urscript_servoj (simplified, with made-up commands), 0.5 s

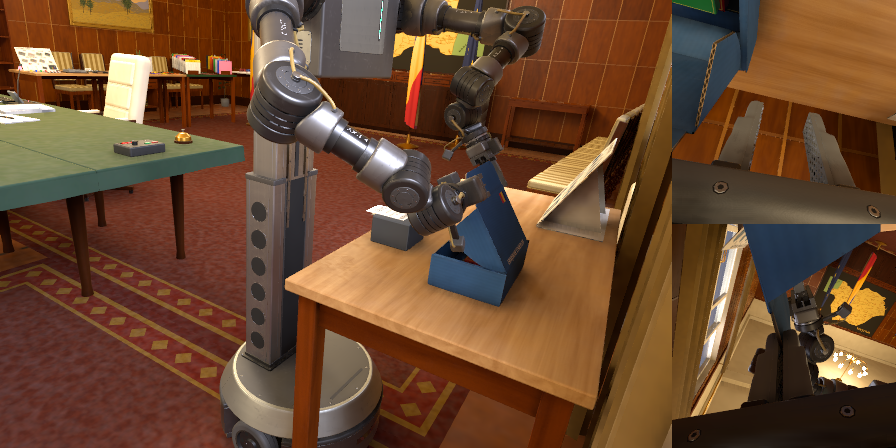R joints 45 41 -76 75 -21 56 4, 506 -138 233, -2 100 0, -83 -2 -55, 2. L joints 87 8 -130 116 -68 -55 24, 500 140 187, 61 2 -79, -5 100 -1, 36. Torso joints 897. Base. Camera 772 -1060 469, -51 79 -35, 83 56 7
right: servoj([0.7880, 0.7232, -1.3271, 1.3130, -0.3657, 0.9830, 0.0618])
right: rq_move(251)
left: servoj([1.5196, 0.1412, -2.2720, 2.0160, -1.1912, -0.9631, 0.4267])
left: rq_move(171)
set_torso([0.897])
set_base([0.000, 0.000, 0.0000])

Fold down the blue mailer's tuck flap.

right: servoj([0.7232, 0.7393, -1.4736, 1.3299, -0.1635, 0.9923, -0.4385])
right: rq_move(254)
left: servoj([1.3987, 0.2460, -2.0858, 1.4332, -0.5724, -0.3770, -0.4773])
set_base([0.000, 0.000, -0.0001])
